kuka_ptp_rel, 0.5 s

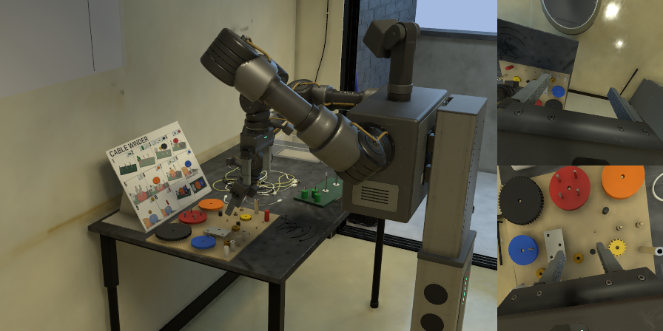R joints 89 10 -109 93 -66 -27 -12, 585 -64 84, 42 3 -91, 7 -100 0, 60. L joints 134 27 -111 135 -63 28 -162, 377 174 324, 0 0 -100, 0 100 0, 110. Torso joints 710. Base. Camera -340 1594 925, 44 -83 -34, -89 -46 0

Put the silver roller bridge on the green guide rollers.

R: PTP_REL {A1 -3.86, A2 -10.26, A3 -0.49, A4 -15.91, A5 1.68, A6 1.24, A7 -1.81}
L: PTP_REL {A1 -0.01, A2 -0.10, A3 0.03, A4 -0.04, A5 0.01, A6 0.01, A7 0.06}
